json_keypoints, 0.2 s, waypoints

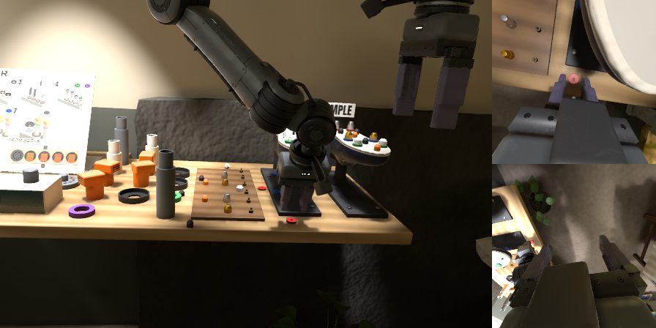R 525 -101 286, 0 0 -100, 0 -100 0, 94. L 422 151 48, -1 42 -91, 100 1 -1, 32. Base. Camera 239 -600 345, 10 96 -27, 99 -8 6
{"right": {"points": [525.3, -100.9, 405.5, 525.4, -44.0, 285.5, 525.4, -158.0, 285.6]}, "left": {"points": [423.2, 100.7, 156.5, 447.9, 151.2, 47.3, 396.1, 150.9, 47.8]}, "base": [0.0, 0.0, 0.000]}

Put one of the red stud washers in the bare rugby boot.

{"right": {"points": [525.2, -100.9, 405.3, 525.2, -43.9, 285.3, 525.2, -157.9, 285.3]}, "left": {"points": [422.9, 101.5, 153.5, 447.6, 151.7, 44.2, 395.8, 151.6, 44.7]}, "base": [-0.3, 0.0, 0.000]}
